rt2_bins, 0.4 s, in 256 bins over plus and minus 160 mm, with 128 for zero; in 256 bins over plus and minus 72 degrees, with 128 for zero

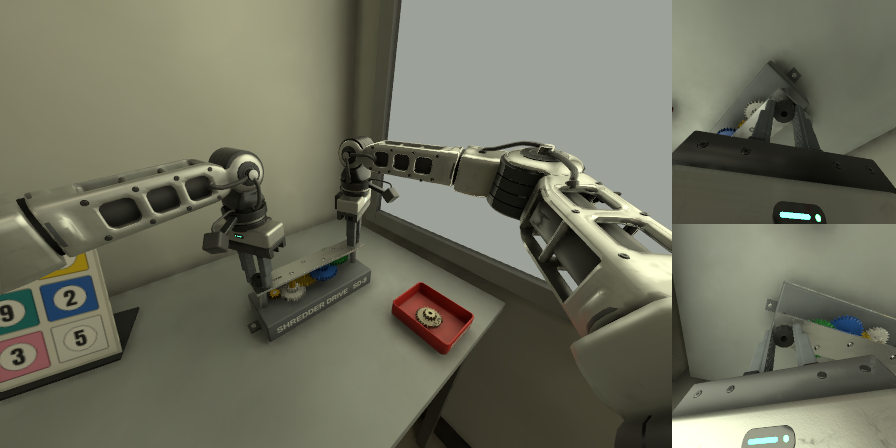R 537 -292 119, 0 0 -100, -67 74 -1, 26. L 488 -53 120, 0 0 -100, 73 68 0, 26. Base. Camera 122 -40 414, 79 -39 -47, -44 -90 0

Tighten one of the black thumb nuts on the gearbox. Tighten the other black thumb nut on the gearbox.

0 128 128 128 128 128 132 172 128 128 128 127 128 131 160 128 128 128
